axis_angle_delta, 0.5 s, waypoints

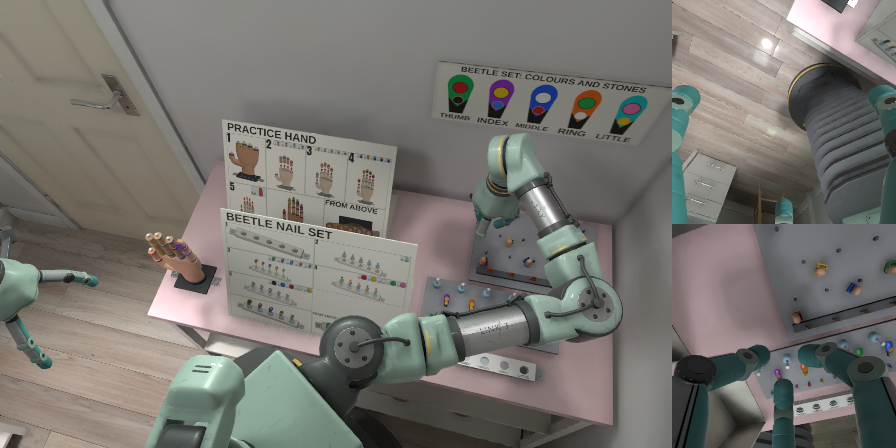R 92 -654 180, 0 1 -100, -97 24 0, 28, tips 0 -22 146, 19 11 147, -19 11 146. L 441 98 398, 0 0 -100, 0 -100 0, 142, tips 0 82 147, 71 -41 147, -71 -41 147. Base. Camera -131 -108 1149, 41 -28 -87, -68 -73 -8

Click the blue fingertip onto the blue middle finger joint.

right position: -9.9 -7.1 -11.9; rotation: 0.00 0.01 -1.00 18.2; thumb: 0.0 0.1 0.0; index: 0.1 0.0 0.0; middle: 0.1 0.0 0.0
left position: 0.0 0.0 0.0
base: 0.0 0.0 0.0
